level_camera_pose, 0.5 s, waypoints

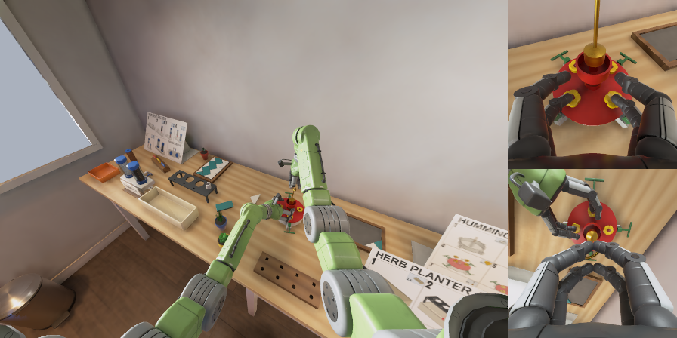R 191 558 546, 1 100 0, 8 0 100, 0, tips 18 -5 146, 18 8 146, -18 7 145, -18 -6 146. L 160 700 525, 68 53 51, 60 0 -80, 60, tips 18 38 147, 18 -38 147, -18 -38 147, -18 38 147. Base. Camera 778, 0 64 76, 100 0 0
R548640386501600500508500600000t500500500i500500500m500500500r500500500 L540675381568553551560500420060t500500500i500500500m500500500r500500500 B500500500

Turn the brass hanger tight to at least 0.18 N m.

R548638387501600500413501550000t500502499i500497498m500496499r500504499 L540678381567554550560500420060m500493500r500501501
